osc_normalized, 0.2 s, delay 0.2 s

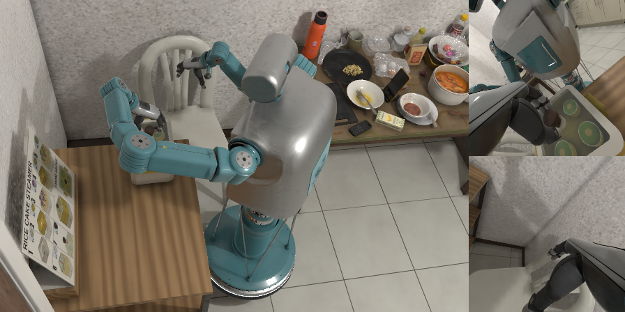R 480 -200 133, 0 0 -100, 100 0 0, 96, tips 15 -12 123, 21 106 124, 4 106 125. L 436 167 234, 0 1 -100, 76 65 0, 38, tips 14 -19 124, 24 -72 126, 6 -72 125. Base. Camera -186 1049 1624, 18 -55 -81, -88 -46 12

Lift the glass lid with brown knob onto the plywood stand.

[0.000, 0.000, 0.000, 0.000, 0.000, 0.000, -1.00, 0.000, 0.000, 0.000, 0.000, 0.000, 0.000, 0.000, 0.000, 0.000, 0.004, 0.000, 0.000, 0.002, -0.001, 0.652, 0.21, 0.006, -0.005, 0.000, 0.000, 0.000, 0.000, 0.000, 0.000, 0.000, 0.000, 0.000, 0.000]
